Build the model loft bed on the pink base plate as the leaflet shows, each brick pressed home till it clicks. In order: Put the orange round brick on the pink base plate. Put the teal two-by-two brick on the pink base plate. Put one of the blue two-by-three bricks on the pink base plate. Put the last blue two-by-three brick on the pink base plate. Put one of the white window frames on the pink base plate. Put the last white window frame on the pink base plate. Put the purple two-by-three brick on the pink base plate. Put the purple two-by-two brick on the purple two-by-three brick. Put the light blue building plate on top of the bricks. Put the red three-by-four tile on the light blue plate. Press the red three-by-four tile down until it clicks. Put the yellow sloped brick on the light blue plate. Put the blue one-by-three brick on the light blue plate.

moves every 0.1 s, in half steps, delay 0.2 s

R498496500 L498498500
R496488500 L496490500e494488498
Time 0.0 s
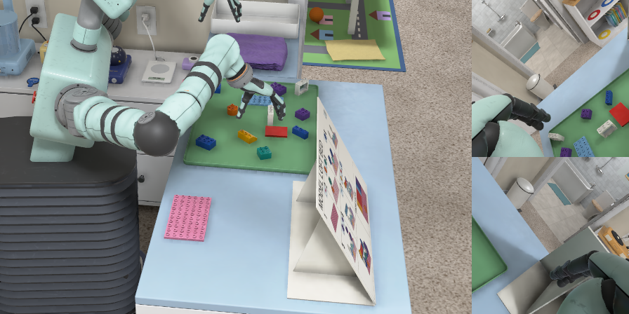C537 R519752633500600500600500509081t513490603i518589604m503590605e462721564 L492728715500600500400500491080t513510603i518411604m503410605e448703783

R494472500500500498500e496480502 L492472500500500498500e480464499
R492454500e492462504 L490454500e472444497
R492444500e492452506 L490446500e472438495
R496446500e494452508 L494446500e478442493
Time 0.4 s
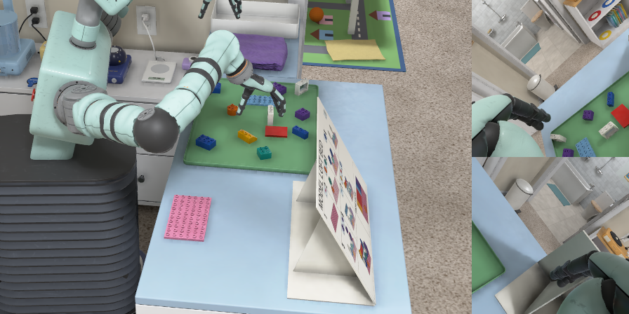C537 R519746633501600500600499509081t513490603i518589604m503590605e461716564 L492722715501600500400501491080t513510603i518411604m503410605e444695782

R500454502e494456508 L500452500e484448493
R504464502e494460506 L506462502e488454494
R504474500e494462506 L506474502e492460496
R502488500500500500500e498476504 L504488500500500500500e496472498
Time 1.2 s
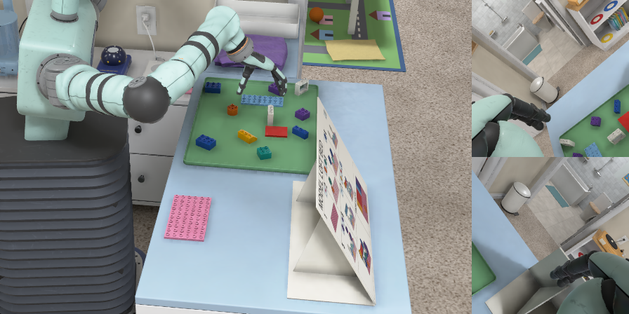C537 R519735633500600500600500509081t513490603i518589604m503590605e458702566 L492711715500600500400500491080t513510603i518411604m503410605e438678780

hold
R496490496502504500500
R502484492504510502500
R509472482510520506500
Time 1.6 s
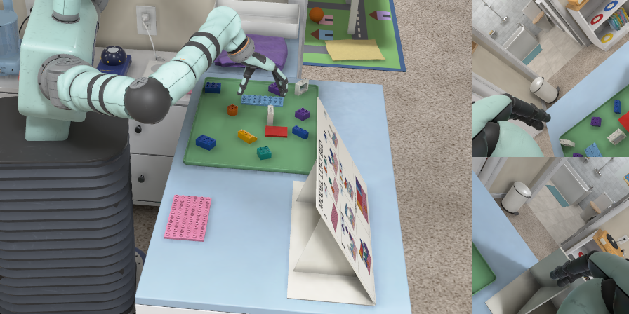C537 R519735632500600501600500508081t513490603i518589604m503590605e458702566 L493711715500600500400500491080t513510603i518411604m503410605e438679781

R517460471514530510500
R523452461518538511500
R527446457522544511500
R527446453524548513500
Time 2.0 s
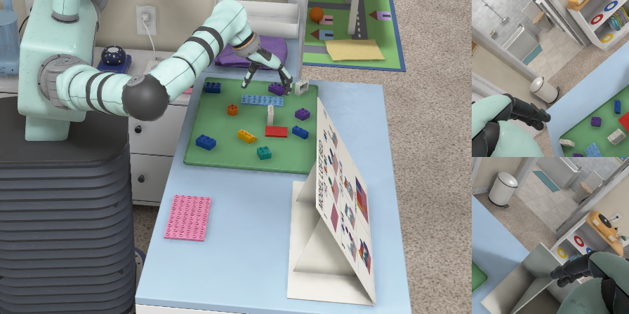C537 R522729628495599510599506490081t513490603i518589604m503590605e458701566 L493711715500600500400500491080t513510603i518411604m503410605e438679781

R527448453524550513500
R527452453522550513500
R527456453522548513500
R527460455522548513500
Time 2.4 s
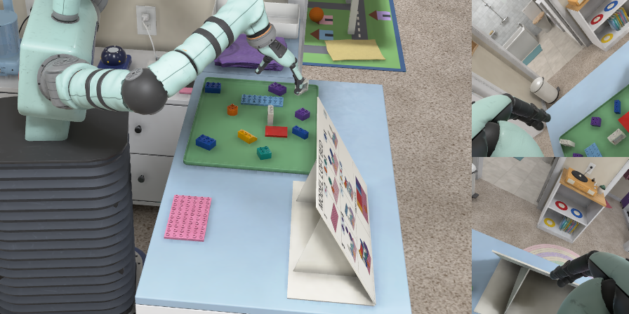C537 R528717618492595531588521458081t513490603i518589604m503590605e458698567 L492711715500600500400500491080t513510603i518411604m503410605e438679781

R525462455522548513500
R525466455522548513500
R525470455522550513500
R525472455522550513500
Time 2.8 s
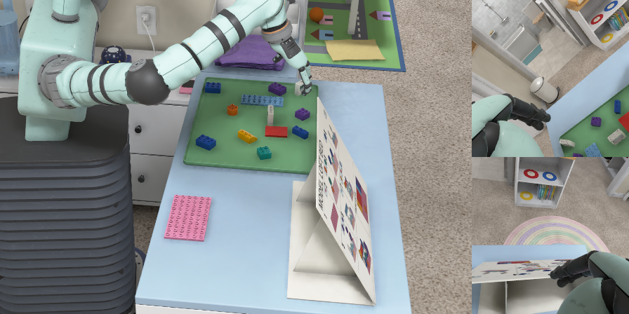C537 R535709608497586550564540435081t513490603i518589604m503590605e459694571 L493711715500600500400500491080t513510603i518411604m503410605e438679780

R525474455522548513500
R523480457520546511500
R521484463518542511500
R515486469516536509500
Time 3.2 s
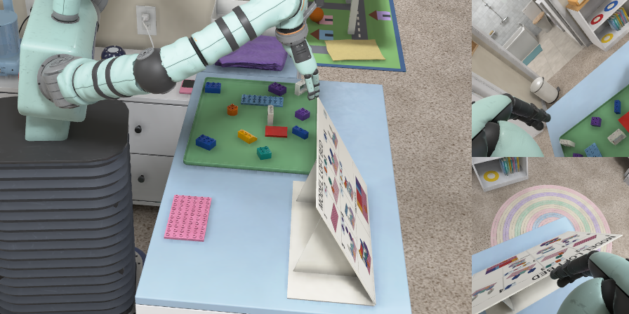C537 R541704598510576564532559426081t513490603i518589604m503590605e462691577 L493711715500600500400500491080t513510603i518411604m503410605e438679780

R511490476512530508500
R507494484508520506500 L496498502
R504494492504512502500
R500494496502506500500
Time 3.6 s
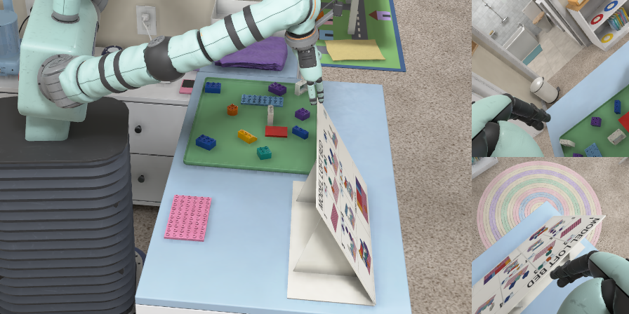C537 R546701591522569569508569429081t513490603i518589604m503590605e467689585 L493711715500600500400500491080t513510603i518411604m503410605e438679780

R496496500
hold
hold
hold
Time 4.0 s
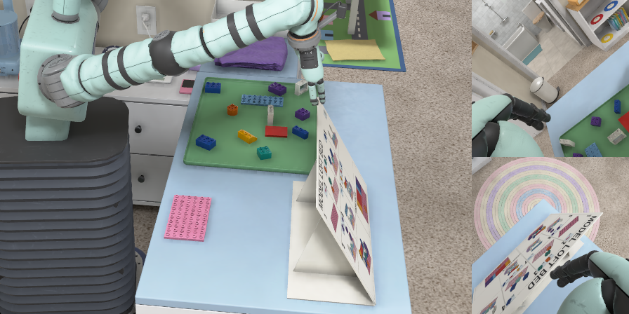C537 R547701590524568570505571430081t513490603i518589604m503590605e469688590 L492711715500600500400500491080t513510603i518411604m503410605e438679781

hold
R492498504
hold
R492496502
hold
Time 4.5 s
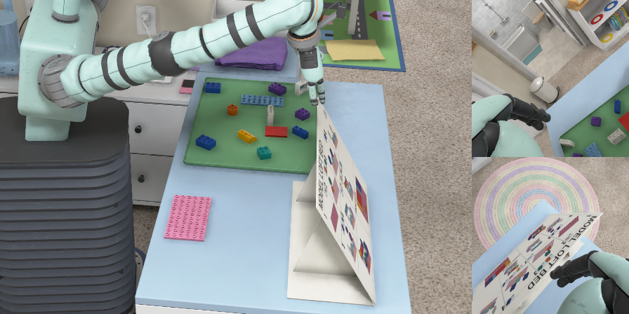C537 R546701590524568570505571429081t513490603i518589604m503590605e468688589 L493711715500600500400500491080t513510603i518411604m503410605e438679781

hold
hold
R488498500496494500500 L502508502500508500500t500495501i500505501m500505500
R476496499490486502500 L506520504500518500500t500490501i500510501m500511500
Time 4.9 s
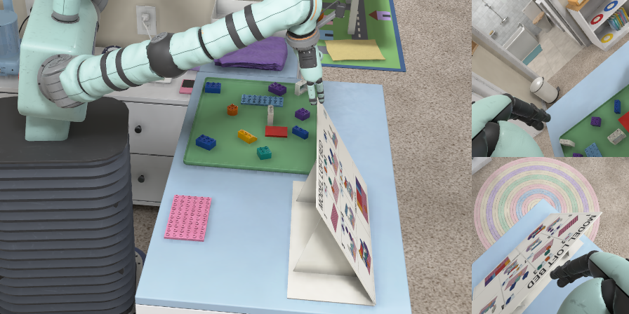C537 R546701591524568570505571429081t513490603i518589604m503590605e468688588 L492711715500600500400500491080t513510603i518411604m503410605e438679781

R460494499482474503500 L512540510500534500500t500489501i500512501m500512500
R444496500476460503500 L518560513500550500500t500487500i500512500m500512500
R432500498470452501500 L522572513500558500500t500488500i500511500m500512500
R426506498468446499500 L524578513498560500500t500496500i500502500m500502500
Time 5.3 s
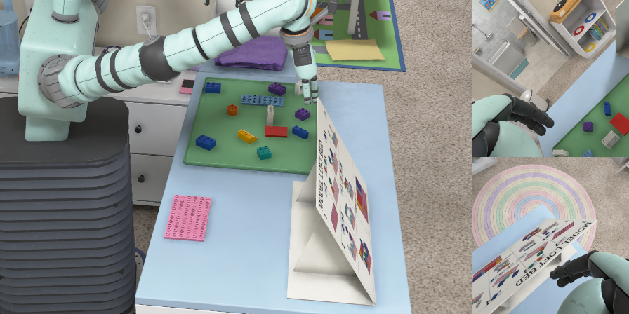C537 R540701590513575565515563424081t513490603i518589604m503590605e465687583 L495718716500600500401500511066t513500605i518422606m503421605e439684784

R424524498466444497500 L522580513498556500500t500486499i500509499m500506499
R424542496466444495500 L520580511500548500500t500497500i500502500m500503500
R424558496468446493500 L516580507500538500500t500490500i500506500
R424568496470446489500 L510580506498528500500t500503500i500499500
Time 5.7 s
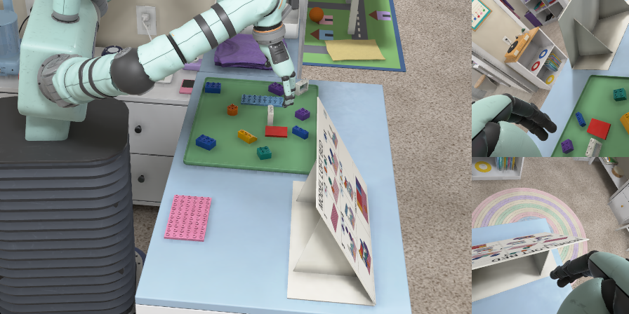C537 R521707589490591540552539424081t513490603i518589604m503590605e449689565 L501738719500600501417499555043t513487604i518433605m503430605e442704793

R424572496472446485500 L506580506500518500500
R426572496475448485500 L502580504500510500500
R434572498479454485500 L498580502500506498500
R442572500483460485500 L498580500500502498500
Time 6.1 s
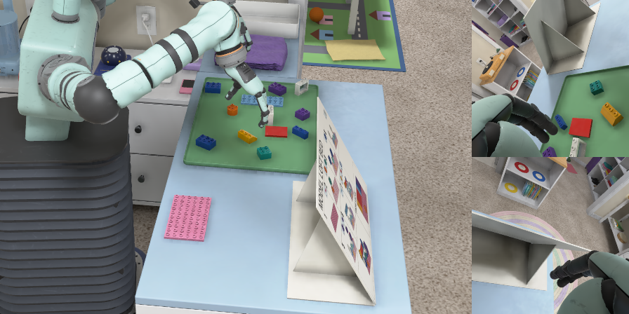C537 R507722587489598517579519442081t513490603i518589604m503590605e436695554 L503755720499600500426499567044t513489604i518432605m503431605e443712795

R452562500488468488500 L498580500
R464548501492476490500 L498580502e506538498
R476532501496484494500 L498580500
R484514501498490496500 L498578500
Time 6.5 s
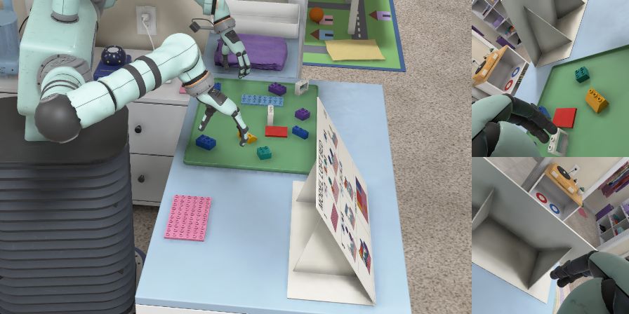C537 R496737587497600502593503465081t513490603i518589604m503590605e419701547 L503773720500600500427500568046t513490604i518432605m503431605e444722796

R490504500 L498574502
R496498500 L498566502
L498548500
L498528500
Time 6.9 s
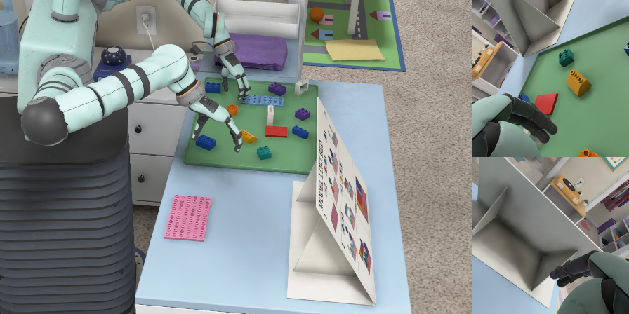C537 R493740587500600500596500471081t513490603i518589604m503590605e413703546 L503791720500600500427500569046t513490604i518432605m503431605e445731795

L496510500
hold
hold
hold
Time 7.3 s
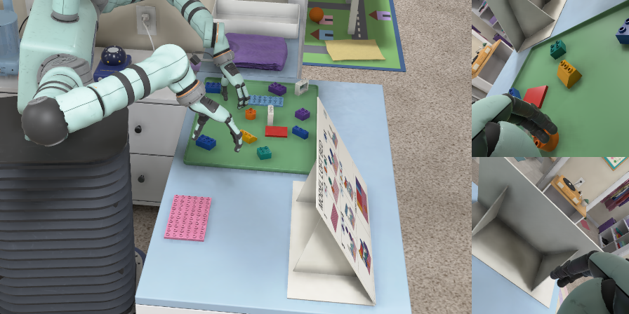C537 R494740587500600500596500471081t513490603i518589604m503590605e413703546 L503797720500600500427500568046t513490604i518432605m503431605e445736794

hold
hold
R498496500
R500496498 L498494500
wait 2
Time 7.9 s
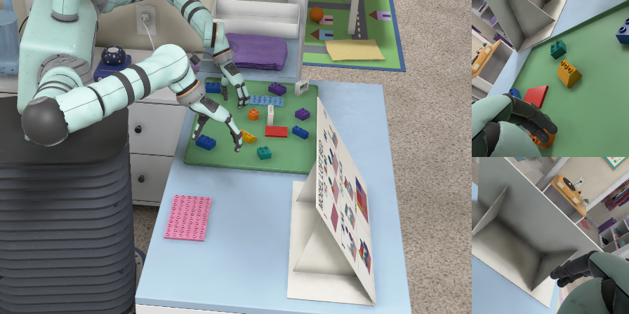C537 R494740587500600500596500471081t513490603i518589604m503590605e413703546 L503796720500600500427500568046t513490604i518432605m503431605e445735794

hold
L508498498500508500500
L522498493500516500500
L540498487500526500500
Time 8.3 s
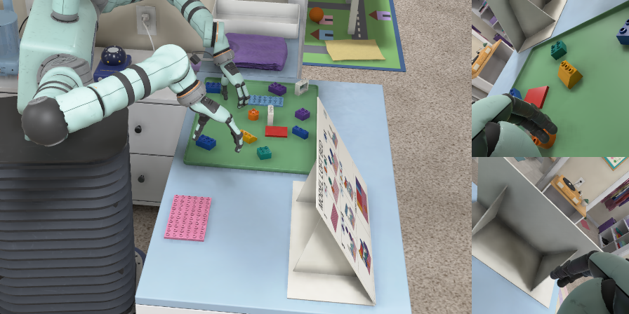C537 R494740586500600500596500471081t513490603i518589604m503590605e413703546 L504796719500600500428500569046t513490604i518432605m503431605e445735794

L553498480500534500500
L551496480500532500500
L540496485500526498500
L526496491500518498500
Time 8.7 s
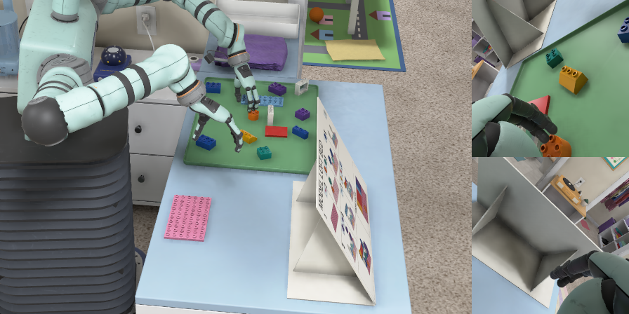C537 R494740586500600500596500471081t513490603i518589604m503590605e413703546 L515796715499600500446499584046t513490604i518432605m503431605e453737786

L512496496500512498500
L504496498
hold
hold
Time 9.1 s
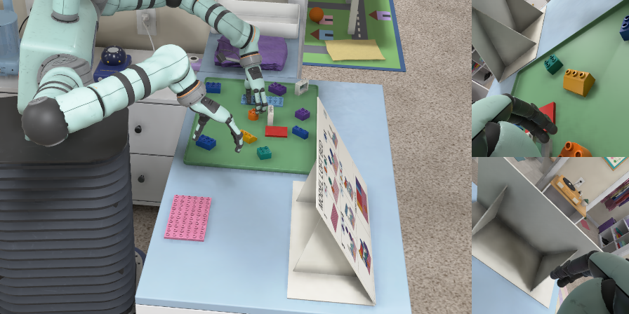C537 R494740586500600500596500471081t513490603i518589604m503590605e413703546 L519796714500600500455500589046t513490604i518432605m503431605e456739783

L498508500
L498520500
L498524500
R498496502 L498522500
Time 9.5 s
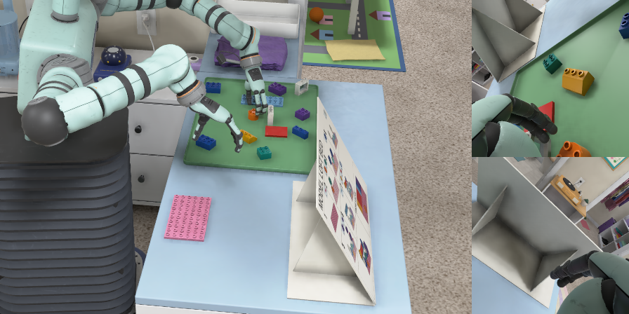C537 R494740586500600500596500471081t513490603i518589604m503590605e413703546 L519799714500600500455500589046t513490604i518432605m503431605e456741782

L496512500
L496502502
L498498502
hold
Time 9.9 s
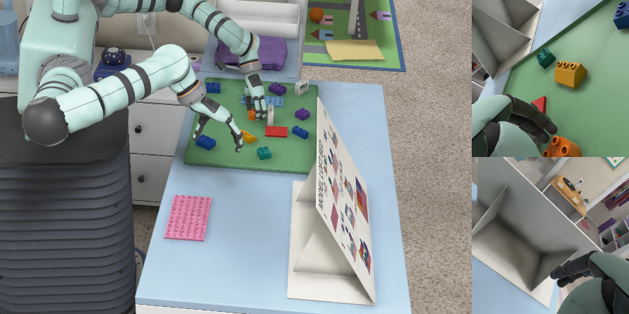C537 R494740586500600500596500471081t513490603i518589604m503590605e413703546 L519802713500600500455500589046t513490604i518432605m503431605e456743782

Lt500497500i500503500m500503500
Lt500495500i500505500m500505500
Lt500495500i500505500m500505500
Lt500495500i500505500m500505500
Lt500496500i500505500m500505500
Lt500496500i500505500m500505500
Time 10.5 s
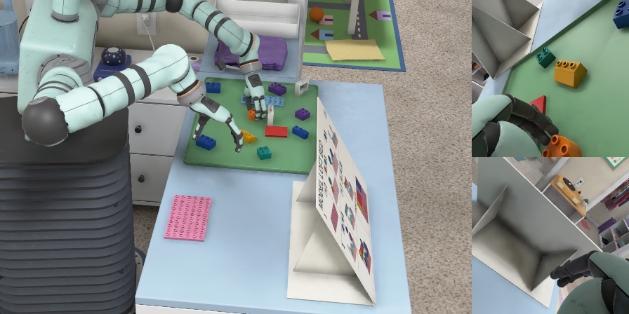C537 R494740586500600500596500471081t513490603i518589604m503590605e413703546 L519802714500600500455500589037t513486604i518436605m503436605e456743782

Lt500496500i500505500m500505500
Lt500496500i500505500m500505500
Lt500501500i500499500m500505500
Lt500499500i500501500m500501500
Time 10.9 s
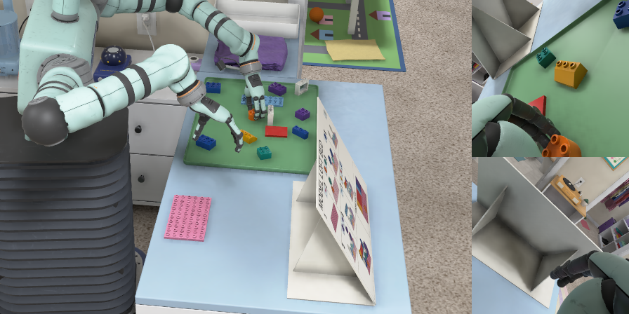C537 R494740586500600500596500471081t513490603i518589604m503590605e413703546 L519802714500600500455500589028t513482605i518441605m504442605e456743782

Lt500491498i500505499m500502499
Lt501483496i500510497m500503498
L498496500m500504498
L498486496i499510497m500505498
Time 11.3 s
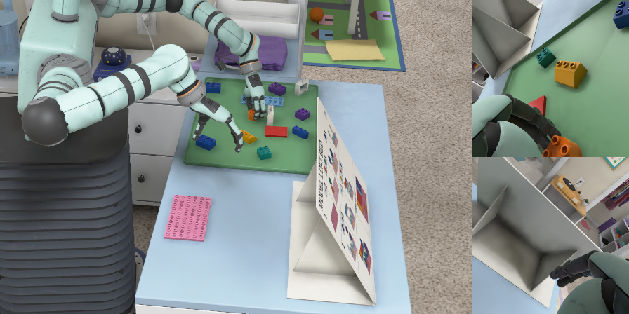C537 R494740586500600500596500471081t513490603i518589604m503590605e413703546 L519802714500600500455500589027t513483605i518442605m503443606e456743782

L498470488500502500500i499510498
L501452466500508500500t502485497
L504440440500514500500
L505446410500522500500t502484496i499511497
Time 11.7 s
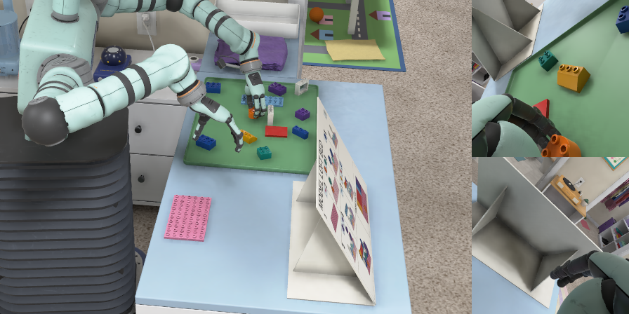C537 R494740586500600500596500471081t513490603i518589604m503590605e413703546 L519799712500600501455500589025t512481604i518442605m503444605e457741781

L506462386500526500500m501505499e553490414
L508480380500528500500t502482495i499512496m501506498e551498400
L508490384500528500500t502481494i500514496
L507494396498524500500t502480494m500507498
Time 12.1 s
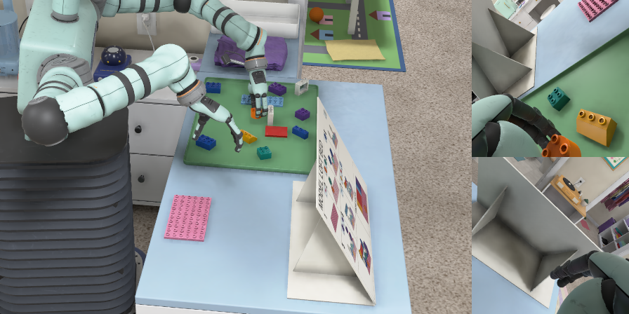C537 R494740586500600500596500470081t513490603i518589604m503590605e413703546 L520789693500600501470499595025t513481604i517442605m503444605e466737768

L503496412498520498500
L502498430500516498500
L502496446500512498500
L501496466498508498500
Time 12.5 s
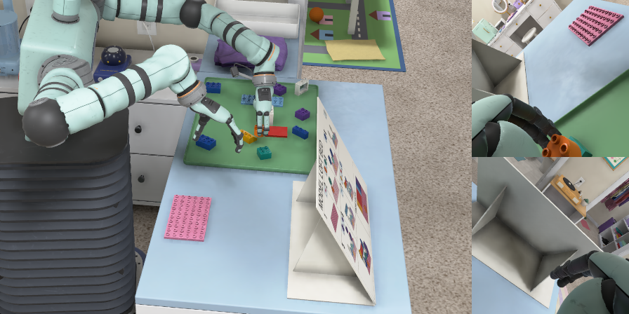C537 R494740586500600500596500471081t513490603i518589604m503590605e413703546 L522788668499600501490499599024t513480604i518442605m503444605e473739742

L499498482
L498498492500502498500
hold
hold
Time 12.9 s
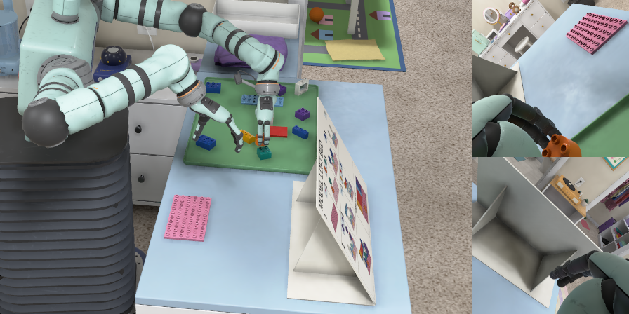C537 R494740586500600500596500471081t513490603i518589604m503590605e413703546 L523788661499600501495499600024t513480604i518442605m503444605e473739736

hold
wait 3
L498496504
hold
hold
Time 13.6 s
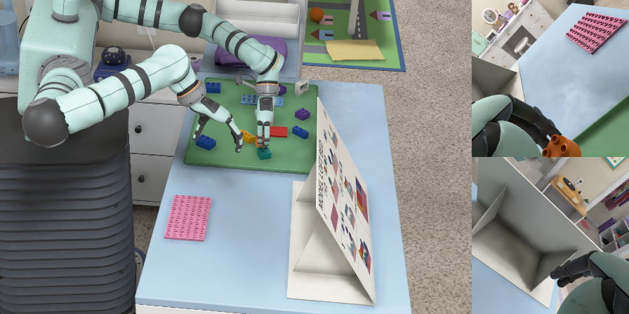C537 R494740586500600500596500471081t513490603i518589604m503590605e413703546 L523788660500600501496499600024t513480604i518442605m503444605e473739735

hold
B499499496
B495496485
B489492469
L492494496 B483488454
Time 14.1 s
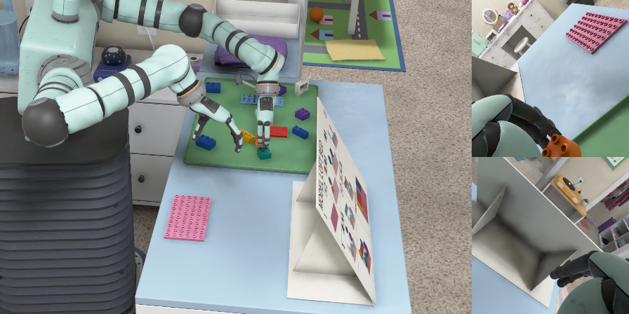C537 R494740586500600500595500470081t513490603i518589604m503590605e412703546 L523788660500600501496499600024t513480604i518442605m503444605e473739735

B479485443
B476484436
B475483433
B477483436
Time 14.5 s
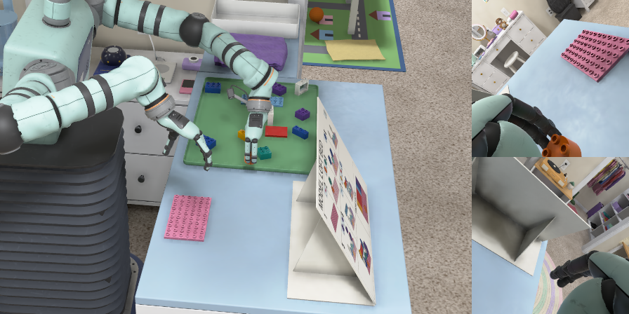C537 R474740567500600500591500458081t513490603i518589604m503590605e388703538 L513788636500600501509499600024t513480604i518442605m503444605e474739718

B479485442
B482488452
B488491466
B494495482
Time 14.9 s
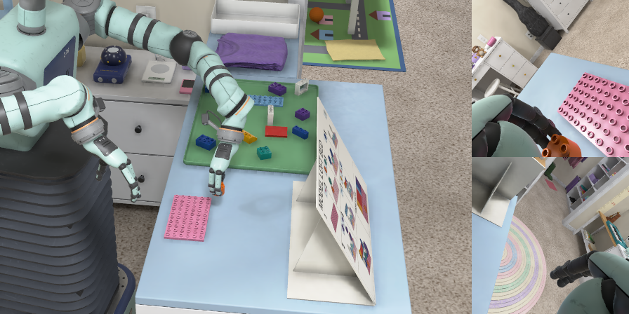C537 R438740541500600500580500440081t513490603i518589604m503590605e346703531 L490788601500600501530499595024t513480604i518442605m503444605e469739687

hold
hold
hold
hold
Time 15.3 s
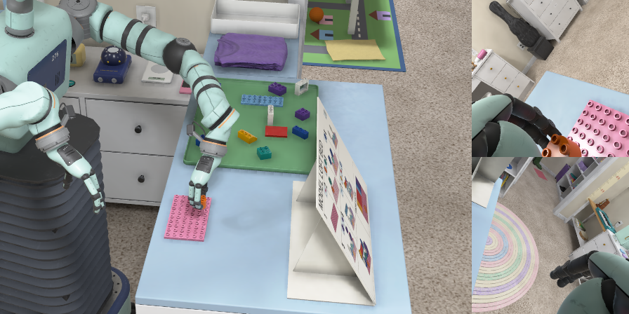C537 R429740537500600500577500436081t513490603i518589604m503590605e340703531 L484788594500600501535499594024t513480604i518442605m503444605e468740683

hold
hold
hold
hold
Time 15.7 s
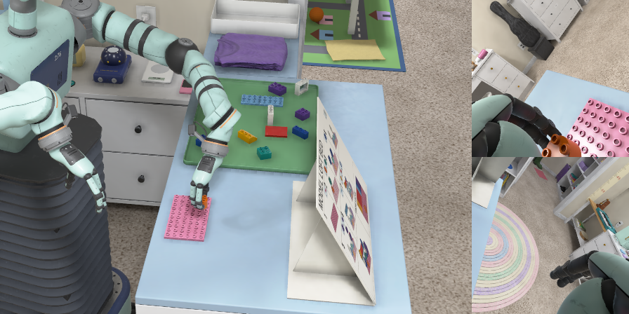C537 R430740537500600500577500436081t513490603i518589604m503590605e339703531 L485788594500600501535499594024t513480604i518442605m503444605e468739683

L499506507498498501500
L498518510496498502500
L497536508
L497546503
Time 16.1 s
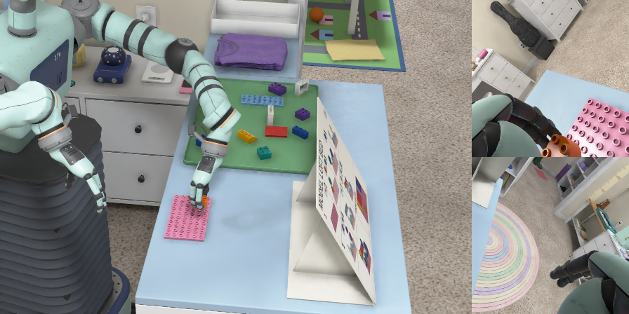C537 R430740537500600500577500436081t513490603i518589604m503590605e340703531 L485790595500600500534500594024t513480604i518442605m503444605e468741684

L497540503
L499524503
L499512503
L499504503
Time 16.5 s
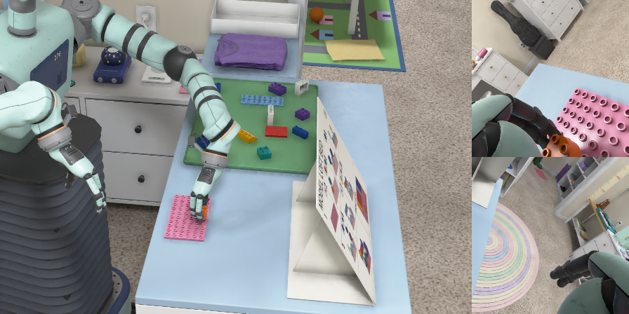C537 R430740537500600500577500436081t513490603i518589604m503590605e340703531 L485798595499600499534501594024t513480604i518442605m503444605e467746683

L497502503
L497504503
hold
hold
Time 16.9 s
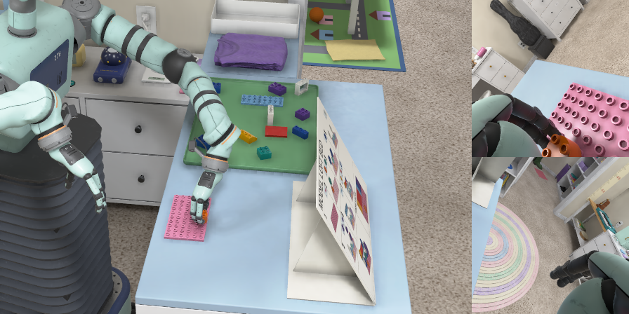C537 R430740537500600500577500436081t513490603i518589604m503590605e340703531 L485801595499600499534501594024t513480604i518442605m503444605e466747683

L499506503t502478494i499515495m501508497
L499514503t502477493i499516495
L499518503
L499520503t502476492
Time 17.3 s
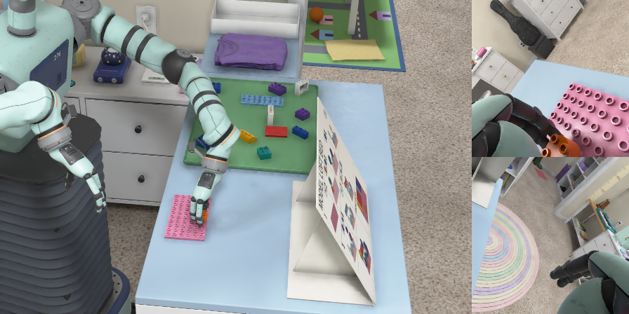C537 R430740537500600500577500436081t513490603i518589604m503590605e340703531 L485801595500600499534501594024t513480604i518443605m503444605e466748683

hold
hold
L499518503501500502500
hold
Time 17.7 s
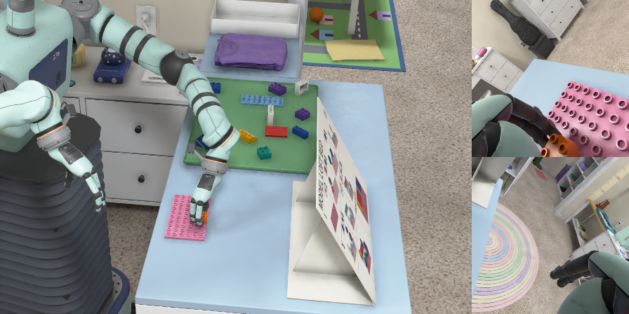C537 R429740537500600500577500436081t513490603i518589604m503590605e340703531 L485802595500600499533501594024t513480604i518443605m504444605e466748682

hold
L499512503t501487497i499508498m500504499
L499506503500500500500t500500501i500501500m500501500
L499502503t500501500i500499500m500499500
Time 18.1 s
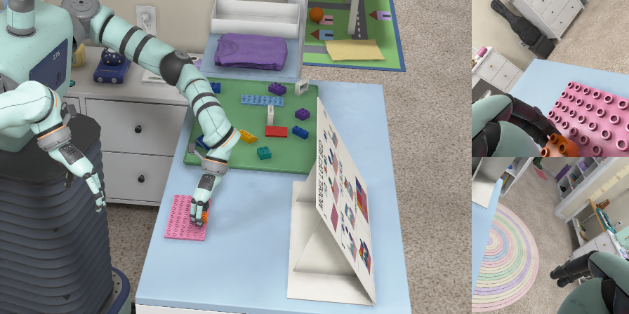C537 R430740537500600500577500436081t513490603i518589604m503590605e340703531 L485802595499600499533501594024t513481604i518443605m504445605e465749682

L498500505t500501500i500498500m500498500
L498500505t500501500i500497500m500497500
L498498505t500502500i500497500m500497500
Lt500509500i500491500m500490500
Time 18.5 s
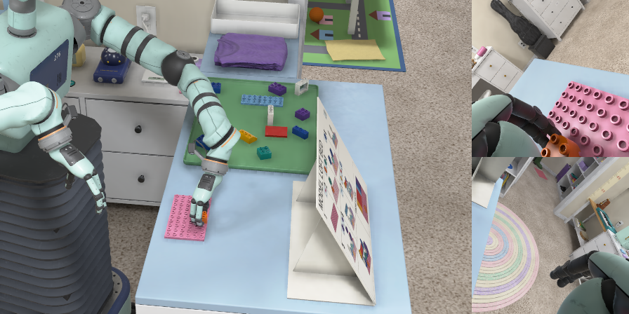C537 R430740537500600500577500436081t513490603i518589604m503590605e340703531 L485802595499600499533501594028t513483604i518441605m504443605e466748682

L499496503t500510500m500490500
L501484506t500510500
L504472514500498500500t500504500i499497500
L517466536500490500500t500499500
